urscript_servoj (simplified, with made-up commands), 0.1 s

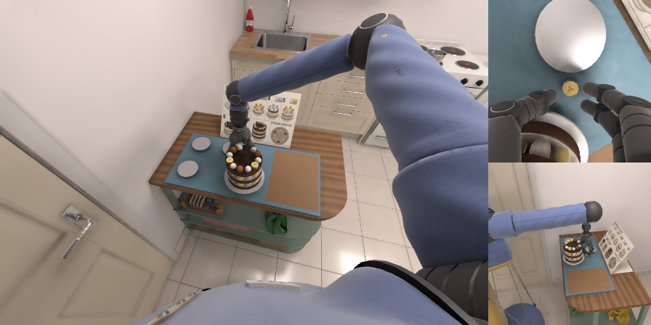R joints 94 21 -122 92 -60 2 -134, 788 -85 881, 0 -1 -100, 42 -91 1, 36, tips 0 -30 177, 15 29 178, -15 29 178. Torso joints 828. Base. Head -8 51. Camera 134 -15 1637, 62 -8 -78, -14 -99 0
servoj([1.6456, 0.3687, -2.1213, 1.5986, -1.0529, 0.0435, -2.3457])
rq_move(195)
set_thumb([0.000, -0.030, 0.177])
set_index([0.015, 0.029, 0.178])
set_middle([-0.015, 0.029, 0.178])
set_torso([0.828])
set_base([0.000, 0.000, 0.0000])
set_head([-0.1384, 0.8914])

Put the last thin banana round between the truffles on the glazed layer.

servoj([1.6400, 0.3664, -2.1230, 1.5911, -1.0493, 0.0419, -2.3495])
rq_move(190)
set_thumb([0.000, -0.032, 0.177])
set_index([0.015, 0.031, 0.178])
set_middle([-0.015, 0.031, 0.178])
